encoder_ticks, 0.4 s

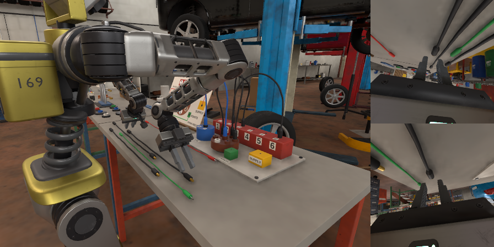R joints 90 14 -128 116 89 -98 21, 269 -196 43, -10 -70 -71, 99 -14 0, 27. L joints 90 43 -129 119 57 -101 -13, 347 325 43, 11 70 -71, -99 15 0, 23. Torso joints 475. Base. Camera -126 -638 355, 64 72 -28, 75 -67 -1
3068,2213,590,3367,3056,931,2291,27,3068,2532,579,3404,2698,904,1905,23,475,0,0,2048

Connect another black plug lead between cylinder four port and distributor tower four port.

3031,2208,572,3329,3023,955,2284,27,3024,2515,569,3364,2669,932,1916,23,475,0,0,2048
